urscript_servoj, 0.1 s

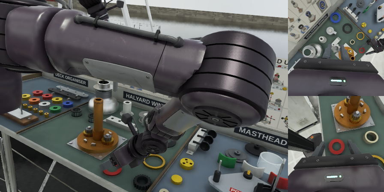R joints 83 84 -126 117 -26 19 -146, 338 -210 39, 9 70 -71, 99 -12 0, 75. L joints 109 21 -90 88 -70 9 -70, 564 -43 334, 29 -37 -88, -79 -61 -1, 29. Torso joints 806. Base. Camera -148 -561 501, 82 44 -37, 50 -86 8
servoj([1.4520, 1.4632, -2.1939, 2.0405, -0.4610, 0.3367, -2.5535]) # right
rq_move(82) # right
servoj([1.9086, 0.3638, -1.5758, 1.5304, -1.2197, 0.1565, -1.2231]) # left
rq_move(188) # left
set_torso([0.806])
set_base([0.000, 0.000, 0.0000])

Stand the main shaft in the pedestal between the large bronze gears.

servoj([1.4546, 1.4666, -2.1922, 2.0441, -0.4653, 0.3360, -2.5528]) # right
servoj([1.9870, 0.3982, -1.5582, 1.7385, -1.2291, 0.1736, -1.0307]) # left
rq_move(216) # left
set_torso([0.805])
set_base([0.000, 0.000, -0.0002])
